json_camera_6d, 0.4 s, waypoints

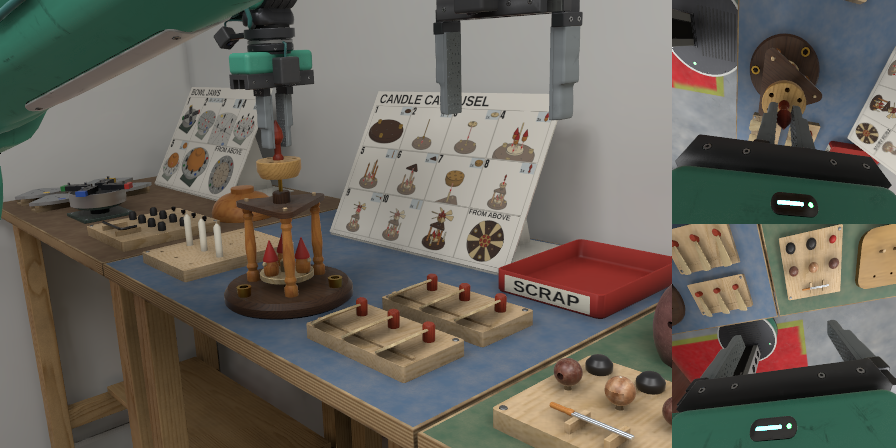R 147 -107 631, 6 97 24, 62 16 -77, 110. L -84 -121 1012, 4 97 25, 77 -19 61, 18. Base. Camera 362, -6 -97 -24
{"right": {"position": [0.147, -0.107, 0.631], "rotation": [0.780, -0.195, 0.594, 0.623, 0.158, -0.766], "gripper": 0.110}, "left": {"position": [-0.084, -0.121, 1.012], "rotation": [-0.637, -0.163, 0.753, 0.769, -0.192, 0.610], "gripper": 0.018}, "base": [0.000, 0.000, 0.000]}

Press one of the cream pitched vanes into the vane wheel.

{"right": {"position": [0.147, -0.111, 0.632], "rotation": [0.794, -0.191, 0.578, 0.606, 0.163, -0.779], "gripper": 0.110}, "left": {"position": [-0.085, -0.127, 1.011], "rotation": [-0.638, -0.165, 0.753, 0.769, -0.192, 0.610], "gripper": 0.032}, "base": [0.000, 0.000, 0.000]}
